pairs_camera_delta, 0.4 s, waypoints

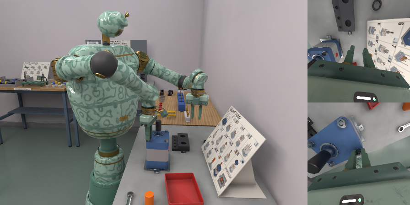R -24 164 1042, 0 96 28, -33 27 -91, 16. L 225 75 1163, 0 96 29, 94 10 -32, 26. Base. Camera 621, 0 -96 -28

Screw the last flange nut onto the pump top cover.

R: position x=-1 y=+0 z=+0 rotation rx=-0.3 ry=+21.0 rz=+6.7 grip=-16 | L: position x=+0 y=+0 z=+0 rotation rx=-0.1 ry=+0.1 rz=+0.0
